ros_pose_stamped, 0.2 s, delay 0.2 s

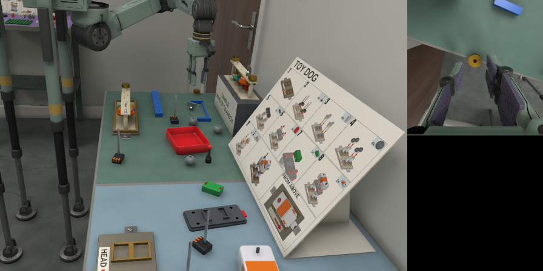R 613 -155 56, 0 0 -100, -94 -34 0, 35. Base. Camera 366 -1424 497, 20 86 -46, 98 -17 10
pose: {position: {x: 0.6125, y: -0.1554, z: 0.0559}, orientation: {x: -0.818, y: 0.576, z: 0.000, w: 0.002}}
gripper: {position: 0.0355}
base: {forward: 0.0000, left: 0.0000, turn_left: 0.000}

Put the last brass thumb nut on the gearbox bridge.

pose: {position: {x: 0.6132, y: -0.1566, z: 0.0323}, orientation: {x: -0.856, y: 0.517, z: 0.000, w: 0.000}}
base: {forward: -0.0001, left: 0.0000, turn_left: 0.000}
